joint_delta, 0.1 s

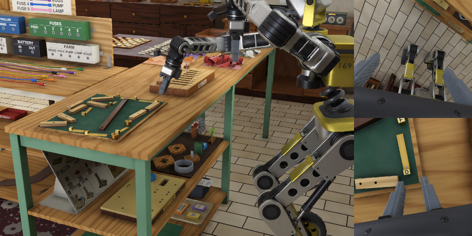R joints 78 14 -73 66 -124 88 62, 610 -92 825, 33 -9 -94, -24 -97 0, 28. L joints 125 45 -89 113 124 -103 72, 333 160 1040, 0 0 -100, 0 -100 0, 110. Torso joints 290. Base. Camera 413 1687 1371, 7 -93 -35, -100 -8 1

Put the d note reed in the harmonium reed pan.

R500497500492500497496500
